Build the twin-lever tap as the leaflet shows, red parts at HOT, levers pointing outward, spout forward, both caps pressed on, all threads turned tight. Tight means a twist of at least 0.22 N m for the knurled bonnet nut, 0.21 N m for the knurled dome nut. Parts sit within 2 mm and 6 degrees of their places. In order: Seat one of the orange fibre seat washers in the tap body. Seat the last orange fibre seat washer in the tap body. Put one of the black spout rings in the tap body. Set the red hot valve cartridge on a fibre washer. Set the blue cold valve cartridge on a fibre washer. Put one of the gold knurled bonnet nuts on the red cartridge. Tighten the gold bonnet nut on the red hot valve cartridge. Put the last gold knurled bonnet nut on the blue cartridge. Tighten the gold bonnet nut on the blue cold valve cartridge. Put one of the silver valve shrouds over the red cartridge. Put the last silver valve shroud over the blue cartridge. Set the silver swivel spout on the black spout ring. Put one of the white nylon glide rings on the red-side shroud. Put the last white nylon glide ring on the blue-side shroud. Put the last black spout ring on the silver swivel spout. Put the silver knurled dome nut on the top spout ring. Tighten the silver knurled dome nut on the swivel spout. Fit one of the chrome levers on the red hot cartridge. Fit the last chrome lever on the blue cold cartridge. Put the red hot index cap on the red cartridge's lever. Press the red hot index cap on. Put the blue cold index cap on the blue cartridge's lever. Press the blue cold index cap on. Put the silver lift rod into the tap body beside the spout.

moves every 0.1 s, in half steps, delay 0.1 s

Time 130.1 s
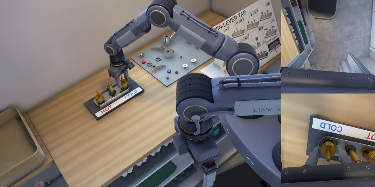C545 R446729494500600500460500408048e503622471 L512650332500600500536500407110e590587324

R503496500500390500500
R503496500500390500500
R501498499500388500500
R501498499500388500500
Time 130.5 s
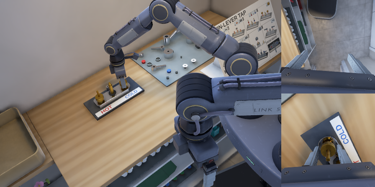C545 R446729495500600500539500408048e506623477 L512649332500600500536500407110e590587324

R501498499500390500500
R503498500500388500500
R504498498500390500500
R504498498500390500500
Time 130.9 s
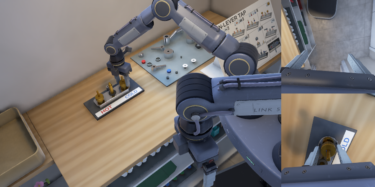C545 R446729495500600500597500476048e508624482 L512650332500600500536500407110e590587324

R501498499500390500500
R501498499500388500500
R503498500500390500500
R503496500499416501500
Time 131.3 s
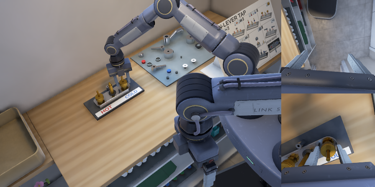C545 R446729495501600500588499547048e510626487 L512650332500600500536500407110e590587324

R501496499499460501500
hold
R503498497
R503498497501500501483
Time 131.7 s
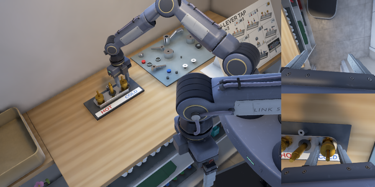C545 R446729495500600500572500570048e511627488 L512650332500600500536500407110e590587324

hold
hold
hold
hold
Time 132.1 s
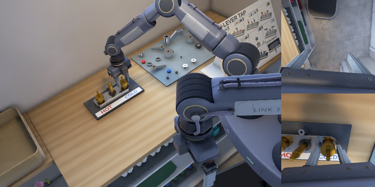C545 R446729494500600500572500570039e511626488 L512650332500600500536500407110e590587324

hold
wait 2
R503498500500546500500
R503498500500592500500
R503498500500610500500
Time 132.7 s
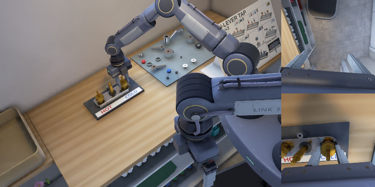C545 R446729494500600500594500533039e510626486 L512650332500600500536500407110e590587324

R503498500500610500500
R503498500500610500500
R503498500500612500500
R503498500500610500500
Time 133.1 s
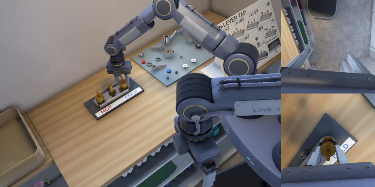C545 R446729494500600500593500464039e508624481 L512650332500600500536500407110e590587324

R503498500500612500500
R503498500500608500500
R503498500500610500500
R503498500500610500500
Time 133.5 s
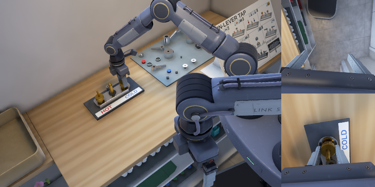C545 R446729495500600500527500404039e505623476 L512650332500600500536500407110e590587324

R504498498500614500500
R504498498500612500500
R504498498500608500500
R504498498499608499500
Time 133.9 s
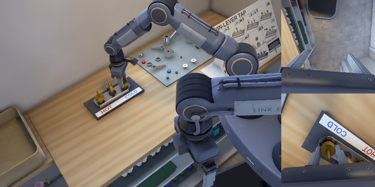C545 R446729495499600500447500415039e503622470 L512650332500600500536500407110e590587324

R504498498499610499500
R504498498500610500500
R504498498500612500500
R504498498500610500500
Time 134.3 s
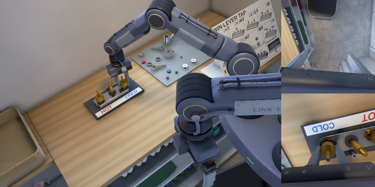C545 R446730495500600500402500481039e500623464 L512650332500600500536500407110e590587324

R504498498500612500500
R503498497500610500500
R503498497500612500500
R503498497500610500500
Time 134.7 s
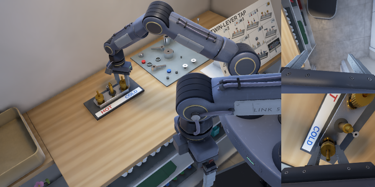C545 R446730495500600500419500559039e498624458 L512649332500600500535500407110e590587324

R501498499500610500500
R501498499500610500500
R501498499500610500500
R501498499500610500500
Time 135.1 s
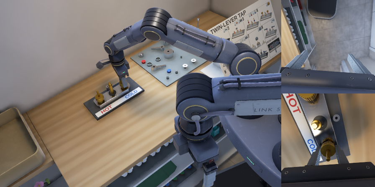C545 R446730495500600500478500598039e495627452 L512649332500600500536500407110e590587324

R501498499500604500500
R501498499500564500500
hold
R503498500500504500500
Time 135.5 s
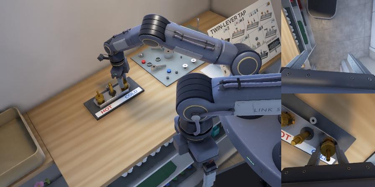C545 R446730495500600500527500596039e494629449 L512649332500600500536500407110e590587324

hold
R503498500500500500510
R501498499500500500509
hold
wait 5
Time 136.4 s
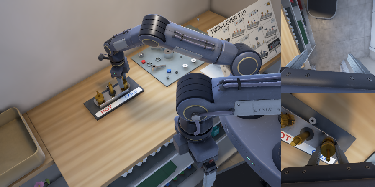C545 R446730494500600500528500596048e494629449 L512650332500600500536500407110e590587324

R503498500500492500500
R504498501500454500500
R503498500500414500500
R503498500500394500500
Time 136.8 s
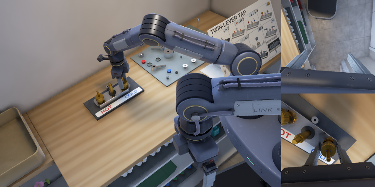C545 R446730494500600500495500600048e495627451 L512650332500600500536500407110e590587324

R503498500500388500500
R503496500500388500500
R501498499500392500500
R503498500500390500500
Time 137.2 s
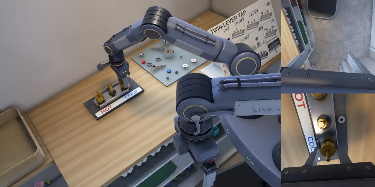C545 R446730494500600500430500572048e497625457 L512649332500600500536500407110e590587324

R503498500500390500500
R503496500500390500500
R501498499500388500500
R501498499500392500500
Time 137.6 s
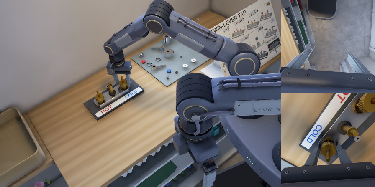C545 R446730494500600500401500488048e500623463 L512649332500600500536500407110e590587324

R503498500500388500500
R503498500500388500500
R501498499500388500500
R501496499500390500500
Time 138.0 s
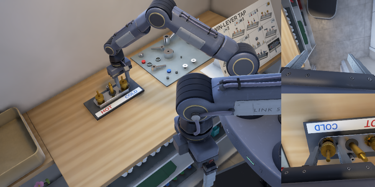C545 R446730495500600500434500425048e502623469 L512649332500600500536500407110e590587324

R504496498500390500500
R504498498500390500500
R501498499500388500500
R501498499500390500500
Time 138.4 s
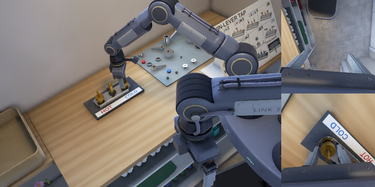C545 R446730494500600500509500400048e505623475 L512649332500600500536500407110e590587324

R503498500500388500500
R503498500500390500500
R501496499500392500500
R501496499500390500500
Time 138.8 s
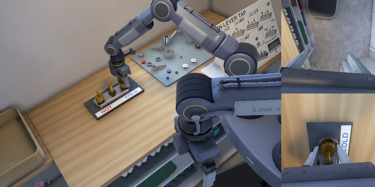C545 R446730495500600500580500440048e507624481 L512649332500600500536500407110e590587324

R503498500500390500500
R504500498500390500500
R503498497500390500500
R501498499500392500500
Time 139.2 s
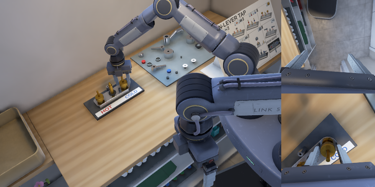C545 R446730495500600500598500517048e509626485 L512649332500600500536500407110e590587324

R503498500499398501500
R503498500499434501500
hold
hold
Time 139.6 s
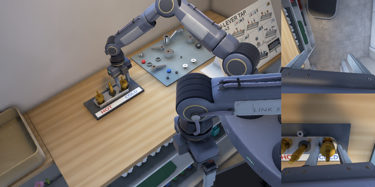C545 R446730495500600500572500570048e511627489 L512649332500600500536500407110e590587324

R501498499500500500483
hold
hold
hold
hold
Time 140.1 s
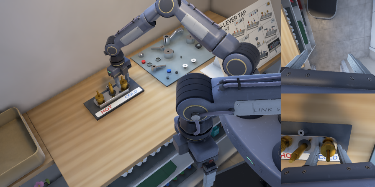C545 R446730495500600500572500570039e511627488 L512650332500600500536500407110e590587324

hold
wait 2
R504498498501544501490
R504498498501588501500
R504498498500606500500
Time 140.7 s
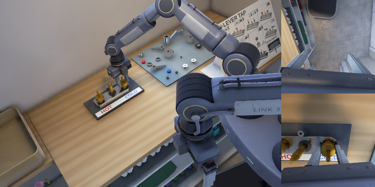C545 R446730495500600500585500552039e510626487 L512649332500600500536500407110e590587324

R504498498500606500500
R504498498500608500500
R504498498500608500500
R501498499500608500500
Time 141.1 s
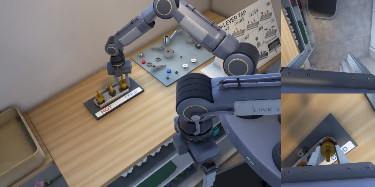C545 R446730495500600500597500477039e508624482 L512650332500600500536500407110e590587324

R501498499500608500500
R501498499500608500500
R501498499500606500500
R503498500500606500500
